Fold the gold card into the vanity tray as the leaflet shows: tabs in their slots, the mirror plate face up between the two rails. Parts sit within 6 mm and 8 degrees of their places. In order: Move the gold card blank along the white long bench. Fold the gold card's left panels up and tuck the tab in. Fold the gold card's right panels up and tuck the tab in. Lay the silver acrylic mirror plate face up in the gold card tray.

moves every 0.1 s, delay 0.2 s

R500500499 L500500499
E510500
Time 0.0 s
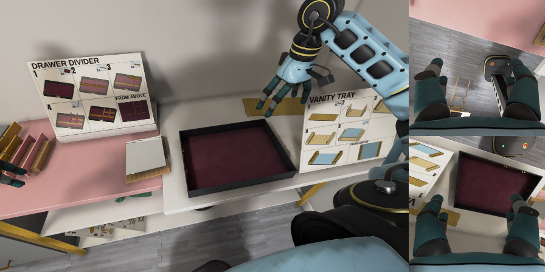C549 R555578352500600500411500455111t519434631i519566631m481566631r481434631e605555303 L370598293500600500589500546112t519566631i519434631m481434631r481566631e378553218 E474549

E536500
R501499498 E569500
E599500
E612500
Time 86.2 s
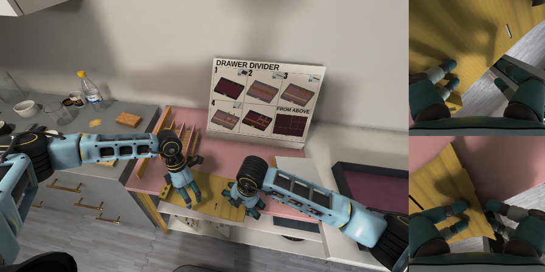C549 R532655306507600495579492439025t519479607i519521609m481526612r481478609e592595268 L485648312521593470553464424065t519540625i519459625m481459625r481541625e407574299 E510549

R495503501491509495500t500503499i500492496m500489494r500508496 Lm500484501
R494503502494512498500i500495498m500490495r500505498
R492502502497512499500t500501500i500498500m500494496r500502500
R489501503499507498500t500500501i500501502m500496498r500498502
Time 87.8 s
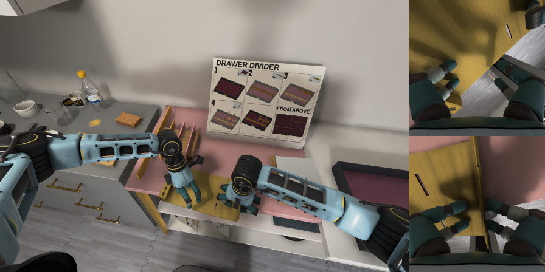C549 R528655307492600503593508465027t519478609i519522609m481519608r481478609e596593267 L485648312521593470553463424065t519540625i519459625m481459625r481541625e407574300 E510549

R487501506504495511500
R489502506500500500500
R493502506497505490500
R498501505494509484500m500501500
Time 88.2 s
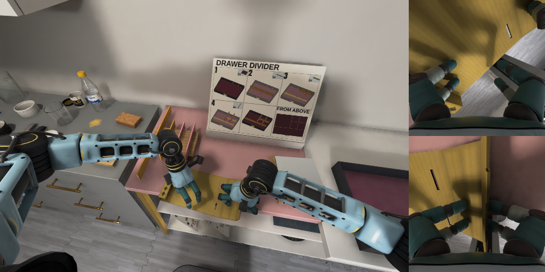C549 R525655309481598506593520470027t519478609i519522609m481521609r481478609e599594264 L485648312521593470553463424065t519540625i519459625m481459625r481541625e407574300 E510549

R501501504492511481500
R503500503491513481500t500500501
R503500504490514480500 Li500488501
R503500504489515481500m500497498 Lm500485501
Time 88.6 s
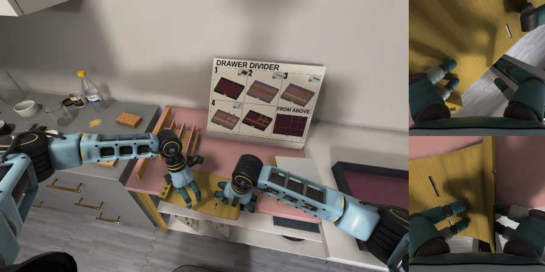C549 R525655310500600500591499459028t519478608i519522609m481524611r481478609e590594271 L486648312521593470553463423065t519540625i519459625m481459625r481541625e407574300 E510549

R502500504487515483500t500501502m500495497
R500501505487516487500t500501503m500493496
R498502505488518490500m500492495
R496503505490518494500m500491494e480496510
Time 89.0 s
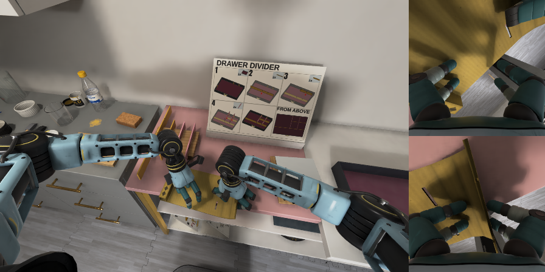C549 R526653310518597487581477447027t518479607i519522609m481527612r481478609e580593278 L486648312521593470553463423065t519540625i519459625m481459625r481541625e408574300 E510549

R495503506492518498500t500499504m500490494e486496508 Li500489501
R494503506495517500500t500497504m500490493
R495504505497515501500m500489493
R496504504499511501500t500495504m500489493
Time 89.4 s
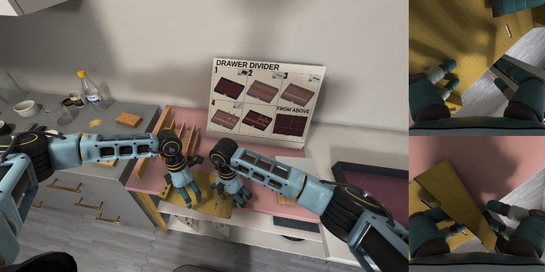C549 R524653311518595475569469434023t518482608i519522609m481526611r481478609e574592280 L486648312521593470553464423065t519540625i519459625m481459625r481541625e407574300 E510549

Rt501494504m500489493
R498503503t501493505
Rt501492505m500490494
Rt499491505 Li500490501
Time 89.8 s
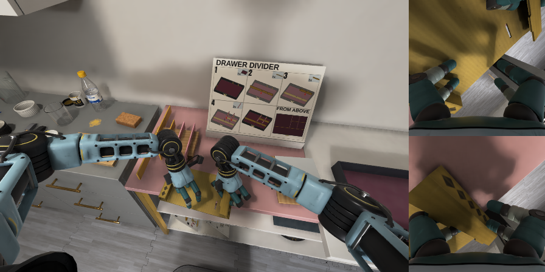C549 R523653312515595473563470428023t519482608i519522609m481523609r481478609e574593280 L485648312521593470553464423065t519540625i519459625m481459625r481541625e407574300 E510549

Rt499491504
Rt499490504m500491495
hold
Li500491501
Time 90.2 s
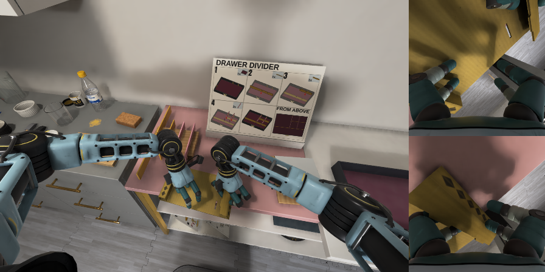C549 R523653312515595473563470428026t519480609i519522609m481521608r481478609e574593280 L485648312521593470553464423065t519540625i519459625m481459625r481541625e407574300 E510549

Rm500493496 Lm500486501
Rm500494497
Rt500491503i500501500m500495497r500499500
R500498504501497502500t500479508i500511507m500505506r500489507
R505492508506491505500t500473511i500513509m500509509r500486509
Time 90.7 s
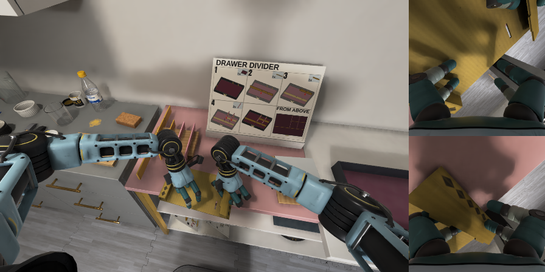C549 R523653312515595473562470428027t519478609i519522609m481520608r481478609e574593280 L485648312521593470553464423065t519540625i519459625m481459625r481541625e407574300 E510549

R512491508510486507500t500473510m500513510 Li500492501
R518496507512483508500t501477506m500513508 Lm500486501
R516503506512482509500t501483502m500511505
R508508507512482510500t501489500m500505501
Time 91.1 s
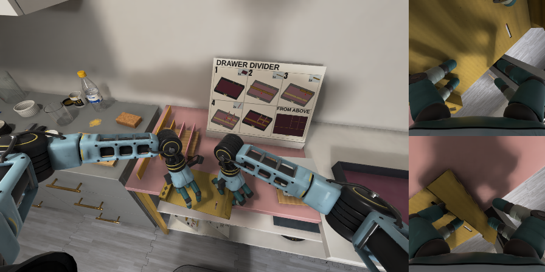C549 R526650314511598485573482434059t519458621i519534617m481532618r481465618e582591278 L486648312521593470553463423064t519540625i519459625m481460625r481541625e407574300 E510549

R497509507511482512500t500493498i500501500m500501499
R489507507510482513500t500496497
R484503506508482514500t500498497m500499499
R482498505508482515500t500499496m500499499
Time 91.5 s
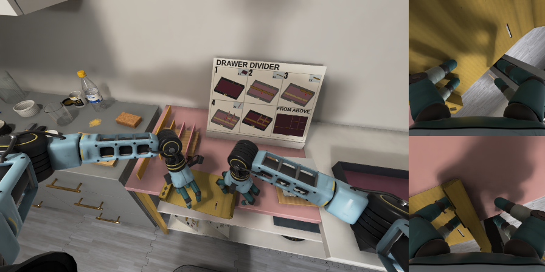C549 R527652316501600499585499448063t520455622i519535618m481537619r481464618e590591274 L485648312521593470553464424064t519540625i519460625m481460625r481541625e407574299 E510549

R482493506507483516500t499504497 Lm500484500
R484489507508483516500t499505497
R486487509510483514500 Li500490500
R488486509512484513500
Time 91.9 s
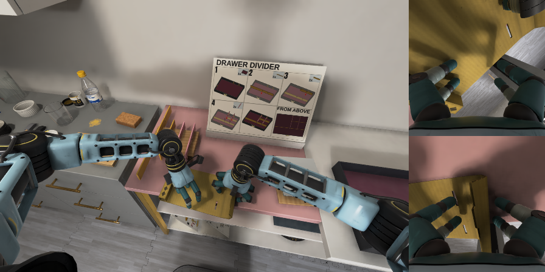C549 R521651318483598506593518468057t519462619i519535618m481535618r481464618e593591271 L485648312521593470553463424064t519540625i519460625m481460625r481541625e407574299 E510549

R487486509514485509500
R485488510516485505500
R483492508516484500500 Li500491501
R482497505515483497500 Lm500485501
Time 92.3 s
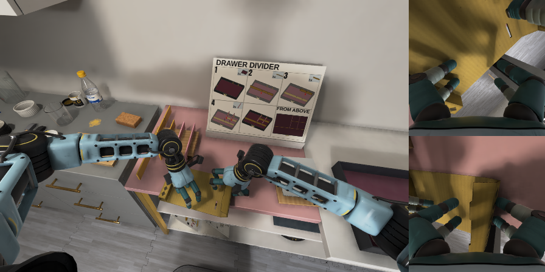C549 R516646321467593517594534492055t519465618i519536618m481536618r481464618e596590269 L485648312521593470553464424065t519540625i519459624m481459625r481541625e407574300 E510549

R485501502514483495500
R488503499513483494500i500499499
R494504497513483493500i500498499 Li500492502
R499504496513484492500
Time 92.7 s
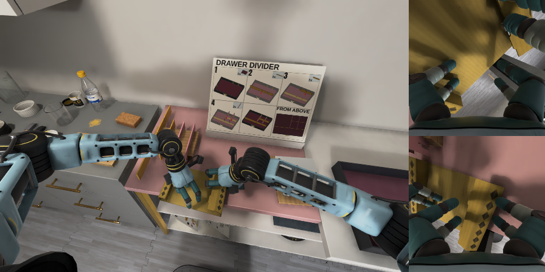C549 R511645322467591526594529516055t519465618i519536618m481536618r481464618e595590271 L485648312521593470553464424065t519540625i519459624m481459625r481541625e407574299 E510549

R502504496512485491500
R504504497510486490500
R503505498508488489500
R502506499506490487500
